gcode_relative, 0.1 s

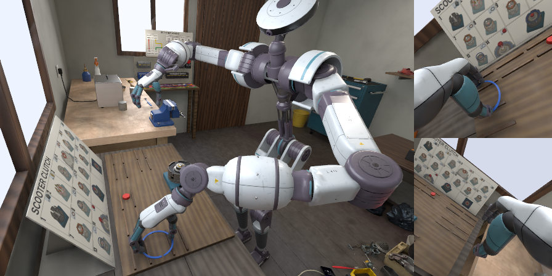R 594 -342 286, 0 1 -100, 100 0 0, 80, tips 21 8 153, 30 108 155, 6 108 154. L 786 259 44, 0 0 -100, -99 10 0, 75, tips 21 -11 153, 29 -104 155, 6 -108 154. Base. Camera 953 734 647, -51 -74 -44, -84 53 8

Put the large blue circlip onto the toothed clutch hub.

T1 G91 G1 X0.0 Y0.0 Z0.0 A0.0 B0.0 C0.0 S80.1
T2 G91 G1 X-0.5 Y-0.8 Z7.8 A0.0 B0.0 C0.0 S59.7
